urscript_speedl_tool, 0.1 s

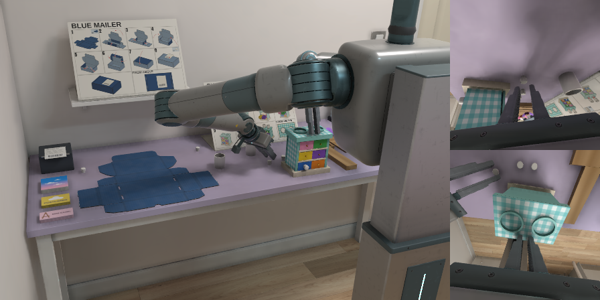R 341 585 1553, 12 93 -35, 95 0 32, 14. L 189 719 1631, 47 71 52, -74 0 67, 23. Base. Camera 762, 1 39 92, 100 -1 0

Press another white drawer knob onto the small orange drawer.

speedl(in_tool([0.000, 0.000, 0.000, 0.00, 0.00, 0.00]), a=5) # right
rq_move(227) # right
speedl(in_tool([0.020, -0.006, 0.016, 0.00, 0.00, 0.00]), a=5) # left
rq_move(209) # left
set_base([0.000, 0.000, 0.00])
